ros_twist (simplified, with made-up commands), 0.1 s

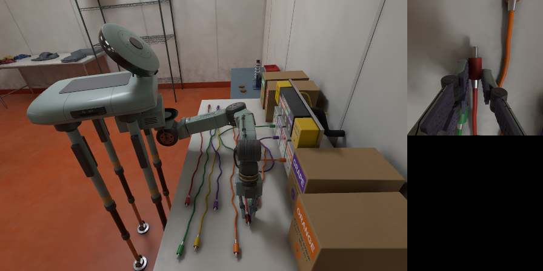R 480 -489 32, -5 -21 -98, -97 23 0, 16. Base. Camera 302 -917 682, 9 82 -56, 98 -16 -8

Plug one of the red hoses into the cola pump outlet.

twist: {linear: {x: 0.008, y: 0.021, z: 0.109}, angular: {x: 0.01, y: 0.00, z: 0.70}}
gripper: {position: 0.000}
cmd_vel: {linear: {x: 0.000, y: 0.000}, angular: {z: 0.00}}
